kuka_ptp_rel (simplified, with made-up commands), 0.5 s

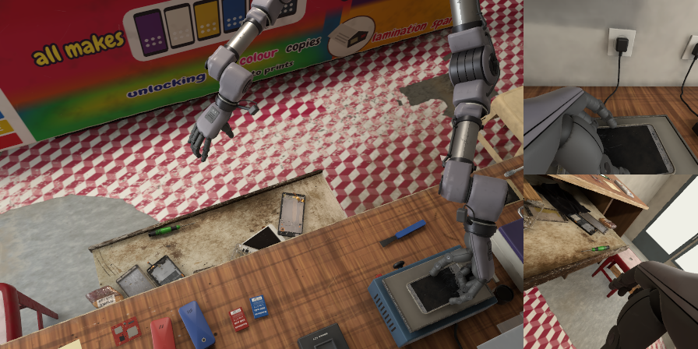R joints 33 -17 45 154 44 -162, 623 26 103, 0 0 -100, 100 0 0, 96, tips 15 -12 123, 26 105 124, 5 106 125, -16 106 122, -40 102 103. L joints 23 45 49 30 -34 72, 546 744 242, 61 -18 -78, -21 -98 6, 37, tips 13 -10 124, 23 -79 126, 5 -45 63, -12 -43 55, -28 -40 51. Torso joints 583. Base. Camera 1078 692 1220, -37 -38 -85, -73 68 2

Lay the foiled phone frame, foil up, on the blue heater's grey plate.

L: PTP_REL {A1 -0.26, A2 0.25, A3 0.71, A4 -0.04, A5 -0.46, A6 0.43}
L: GRIP(39.1)
L: SET_thumb({thumb_x -0.5, thumb_y 23.3, thumb_z 2.2})
L: SET_index({index_x 3.0, index_y -27.4, index_z 3.6})
L: SET_middle({middle_x 0.0, middle_y 1.0, middle_z 7.9})
L: SET_ring({ring_x 1.0, ring_y 4.3, ring_z 6.9})
L: SET_little({little_x 0.8, little_y 2.3, little_z 7.8})
